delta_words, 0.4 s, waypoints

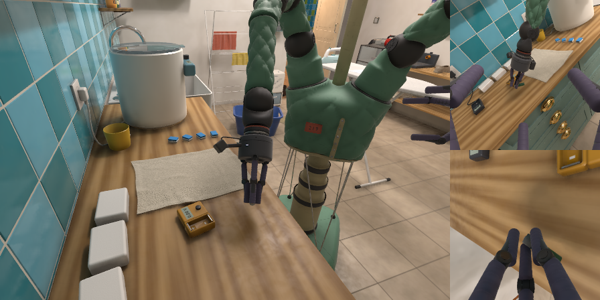R 71 382 421, -8 72 -69, -80 37 47, 17. L 401 177 476, -96 13 27, 27 0 96, 102. Camera 452, 1 51 86, 100 -2 0

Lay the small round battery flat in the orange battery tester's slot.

R left 73 up 17 near 21 tipaway 7 cw 26 tipright 4 close 2 L right 0 tipaway 0
